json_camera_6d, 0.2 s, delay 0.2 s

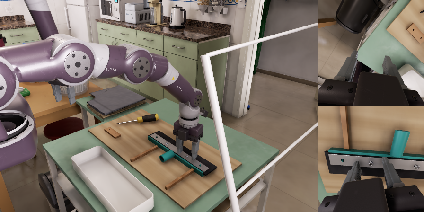R 103 170 941, 0 90 44, -83 -24 51, 50. L -389 -27 1069, 2 89 46, 94 15 -32, 58. Base. Camera 616, -1 -90 -44
{"right": {"position": [0.103, 0.170, 0.941], "rotation": [-0.562, 0.365, -0.742, -0.827, -0.244, 0.507], "gripper": 0.050}, "left": {"position": [-0.389, -0.027, 1.069], "rotation": [0.351, -0.438, 0.827, 0.936, 0.145, -0.320], "gripper": 0.058}, "base": [0.000, 0.000, 0.000]}

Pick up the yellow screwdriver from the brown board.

{"right": {"position": [0.087, 0.119, 0.918], "rotation": [-0.041, 0.438, -0.898, -0.999, -0.011, 0.040], "gripper": 0.058}, "left": {"position": [-0.292, -0.015, 1.109], "rotation": [0.643, -0.437, 0.629, 0.762, 0.276, -0.586], "gripper": 0.058}, "base": [0.000, 0.000, 0.000]}
